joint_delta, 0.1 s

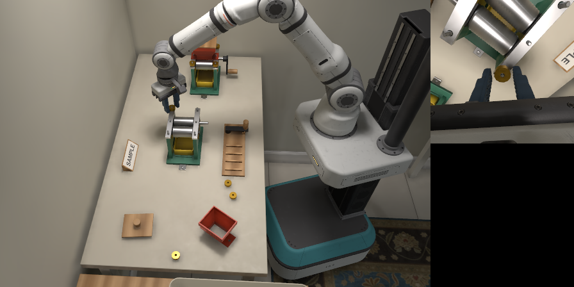R joints 18 35 93 -1 53 -133, 604 -192 146, 0 1 -100, 90 43 0, 32. Torso joints 482. Base. Camera 711 799 1142, -16 -61 -77, -96 26 -1

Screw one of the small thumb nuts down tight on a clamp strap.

R498500501498499441468 B500500500
